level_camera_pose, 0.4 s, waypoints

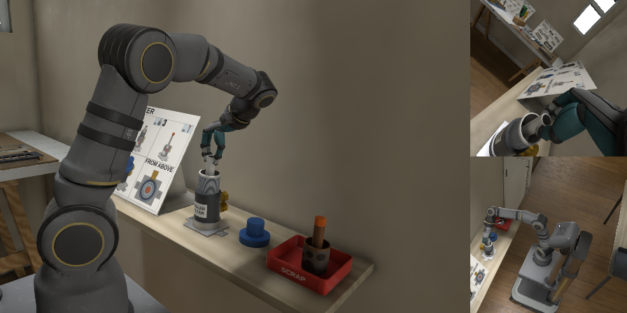R -45 222 833, -9 100 3, -69 -8 72, 14, tips 12 23 104, 17 51 106, 3 49 104. Base. Camera 407, 2 25 97, 100 -7 0
R489555458491600503431492572014t500500500i500500500m500500500 B500500500

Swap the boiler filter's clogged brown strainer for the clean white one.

R488561459493600500431495572001t502515496i500488496m501497499
